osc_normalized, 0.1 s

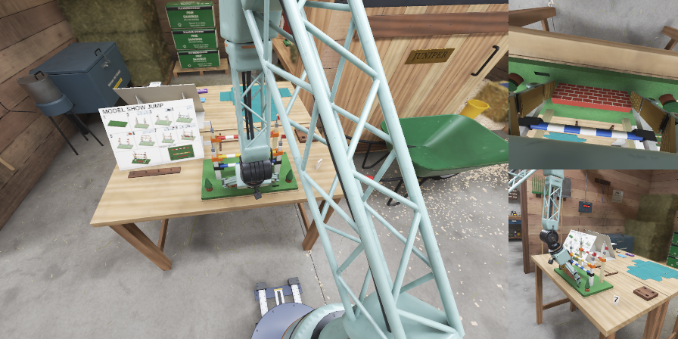R 613 255 35, 49 9 -87, -17 98 0, 176. Base. Camera 58 213 754, 66 2 -75, 4 -100 0

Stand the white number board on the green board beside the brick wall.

[-0.013, -0.007, 0.054, 0.000, 0.000, 0.000, -1.00, 0.000, 0.000, 0.000]
